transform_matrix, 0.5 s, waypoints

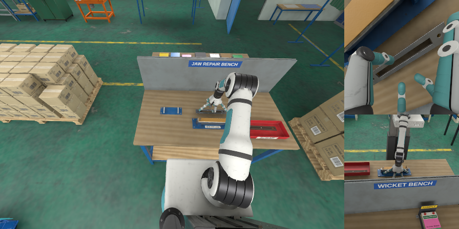R 683 -146 73, -1 0 -100, 100 -1 -1, 59, tips 0 -37 139, 113 -36 129, 22 30 139, -22 30 139, -113 -37 129. Base. Camera 15 188 944, 56 1 -83, 3 -100 0
matrix: 0.007 1.000 -0.007 0.683 1.000 -0.007 0.001 -0.146 0.001 -0.007 -1.000 0.073; gripper: 0.059; thumb: 0.000 -0.037 0.139; index: 0.113 -0.036 0.129; middle: 0.022 0.030 0.139; ring: -0.022 0.030 0.139; little: -0.113 -0.037 0.129
base: 0.000 0.000 0.000

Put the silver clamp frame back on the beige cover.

matrix: -0.002 1.000 0.000 0.682 1.000 0.002 0.001 -0.146 0.001 0.000 -1.000 0.012; thumb: 0.000 -0.038 0.139; middle: 0.022 0.031 0.139; ring: -0.022 0.031 0.139
